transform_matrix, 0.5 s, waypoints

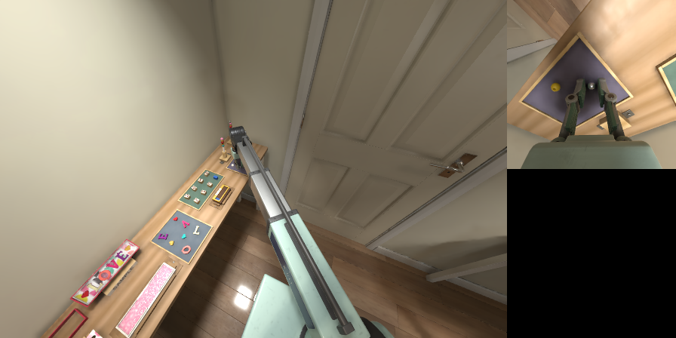R 617 565 841, 0 0 -100, -77 64 0, 21. Camera 27 203 1569, 61 28 -74, 42 -91 0
matrix: -0.643 -0.766 0.000 0.617 -0.766 0.643 -0.003 0.565 0.003 -0.002 -1.000 0.841; gripper: 0.021

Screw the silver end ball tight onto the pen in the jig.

gripper: 0.008
